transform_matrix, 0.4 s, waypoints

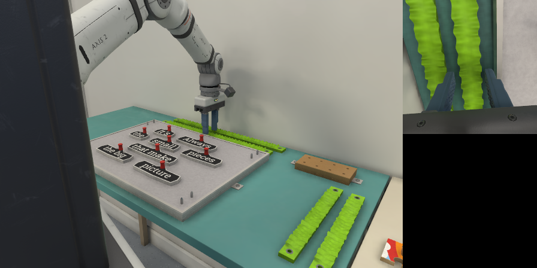R 370 -609 831, 0 0 -100, -24 97 0, 39. Base. Camera -386 -16 1183, 75 -55 -36, -59 -81 0
matrix: -0.972 -0.237 -0.004 0.370 -0.237 0.972 -0.003 -0.609 0.004 -0.002 -1.000 0.831; gripper: 0.039
base: 0.000 0.000 0.000

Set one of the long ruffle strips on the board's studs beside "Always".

matrix: -0.971 -0.237 -0.004 0.370 -0.237 0.972 -0.003 -0.609 0.004 -0.002 -1.000 0.815
base: 0.000 0.000 0.001
